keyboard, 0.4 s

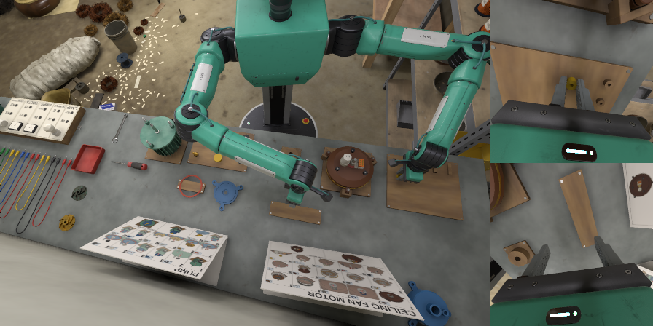R 89 877 230, 0 100 0, -38 0 -93, 80. L 528 1002 328, 0 100 0, 21 0 98, 18. Base. Camera 1810, -11 92 38, 99 12 0

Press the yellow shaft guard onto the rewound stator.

L> a35 r59 w6 x18
